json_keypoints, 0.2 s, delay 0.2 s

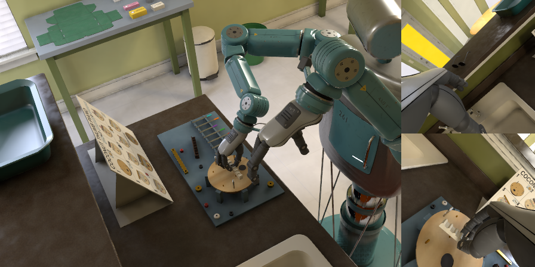R 484 -146 104, 0 0 -100, 100 1 0, 7, tips 15 35 124, 21 57 125, 4 57 125. L 564 240 525, 0 0 -100, -100 0 0, 96, tips 15 12 123, 21 -106 124, 4 -106 125. Base. Camera 876 701 1137, -25 -69 -68, -89 44 -13
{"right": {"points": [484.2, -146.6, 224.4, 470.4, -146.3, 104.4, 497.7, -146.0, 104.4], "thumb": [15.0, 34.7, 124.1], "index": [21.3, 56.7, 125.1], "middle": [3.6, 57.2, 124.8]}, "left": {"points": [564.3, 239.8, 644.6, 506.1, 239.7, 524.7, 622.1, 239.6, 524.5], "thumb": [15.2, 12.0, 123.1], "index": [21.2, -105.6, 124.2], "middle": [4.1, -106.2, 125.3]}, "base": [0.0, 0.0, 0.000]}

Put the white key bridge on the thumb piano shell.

{"right": {"points": [483.9, -149.3, 220.9, 475.4, -148.8, 100.8, 495.4, -148.8, 101.0], "thumb": [15.7, 47.0, 120.4], "index": [20.6, 48.3, 122.0], "middle": [4.0, 52.7, 122.9]}, "left": {"points": [564.2, 240.0, 644.5, 506.0, 239.8, 524.7, 622.0, 239.8, 524.4]}, "base": [-0.2, -0.1, 0.000]}
